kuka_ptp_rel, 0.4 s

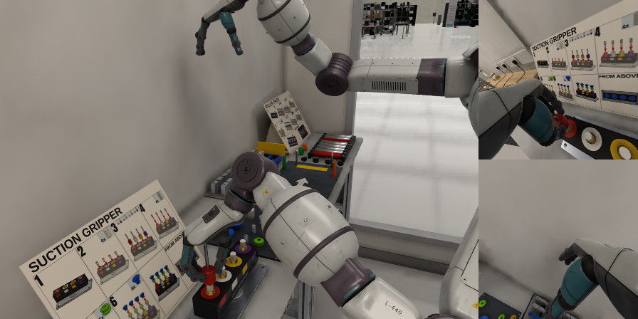R joints 97 11 -34 76 33 -111 31, 836 -54 582, 0 0 -100, 100 0 0, 119, tips 21 -14 152, 30 130 154, 6 130 155. L joints 30 45 -10 116 18 -103 61, 626 454 144, -1 0 -100, -69 -72 0, 21, tips 22 -37 153, 34 -79 154, 8 -78 154. Torso joints 543. Base. Camera 262 1032 670, 40 -84 -36, -91 -42 -4

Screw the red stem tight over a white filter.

R: PTP_REL {A1 -0.01, A2 0.03, A3 0.02, A4 0.06, A5 0.01, A6 -0.03, A7 0.01}
L: PTP_REL {A1 -0.46, A2 -0.15, A3 -0.13, A4 -0.12, A5 -0.36, A6 0.49, A7 0.18}
L: GRIP(5.9)
